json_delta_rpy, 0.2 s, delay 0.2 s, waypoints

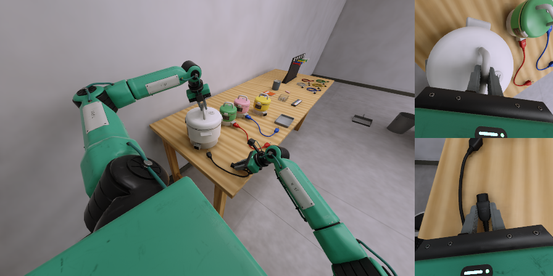R 500 319 820, -26 61 -75, 92 39 0, 23. L 508 616 1020, 32 3 -95, 83 -50 26, 14. Camera 106 71 1389, 47 59 -66, 79 -62 0

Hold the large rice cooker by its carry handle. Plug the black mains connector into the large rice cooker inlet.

{"right": {"position": {"x": 1.1, "y": 1.6, "z": 10.3}, "rotation": {"roll": -0.1, "pitch": 0.1, "yaw": -1.0}, "grip": 0.00}, "left": {"position": {"x": 20.8, "y": 17.9, "z": 2.3}, "rotation": {"roll": 0.5, "pitch": -0.3, "yaw": 13.7}, "grip": 0.00}}
